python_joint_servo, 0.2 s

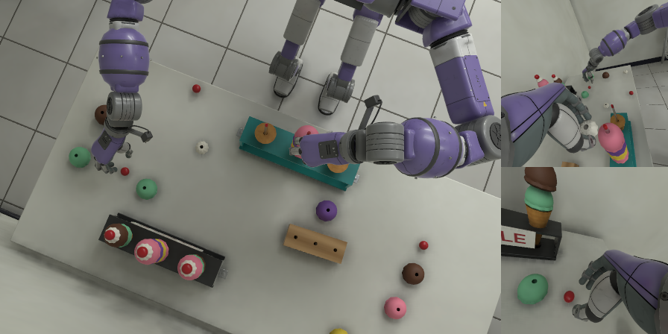R joints 99 61 -84 81 51 -49 69, 629 -392 811, 9 15 -99, 86 -51 0, 36, tips 15 21 124, 24 72 125, 6 72 125, -10 40 66. L joints 112 42 -51 110 99 -85 11, 453 61 1087, -15 -8 -99, -50 87 0, 27, tips 15 -25 125, 24 -66 126, 6 -68 125, -10 -42 57. Torso joints 374. Base. Camera 695 16 2256, -12 -5 -99, -37 93 0
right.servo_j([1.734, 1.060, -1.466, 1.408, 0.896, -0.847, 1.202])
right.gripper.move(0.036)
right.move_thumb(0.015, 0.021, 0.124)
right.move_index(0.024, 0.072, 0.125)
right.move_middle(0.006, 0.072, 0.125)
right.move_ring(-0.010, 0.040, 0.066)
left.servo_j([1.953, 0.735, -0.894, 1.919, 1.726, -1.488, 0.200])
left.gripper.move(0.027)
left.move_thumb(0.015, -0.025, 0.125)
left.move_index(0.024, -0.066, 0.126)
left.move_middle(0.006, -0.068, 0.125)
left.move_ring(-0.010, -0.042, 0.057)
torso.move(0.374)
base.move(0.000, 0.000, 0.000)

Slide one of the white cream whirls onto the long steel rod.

right.move_index(0.024, 0.073, 0.125)
right.move_middle(0.006, 0.071, 0.125)
right.move_ring(-0.010, 0.040, 0.067)
left.servo_j([1.950, 0.735, -0.894, 1.920, 1.725, -1.486, 0.202])
left.gripper.move(0.012)
left.move_thumb(0.016, -0.033, 0.123)
left.move_index(0.023, -0.061, 0.124)
left.move_middle(0.006, -0.066, 0.125)
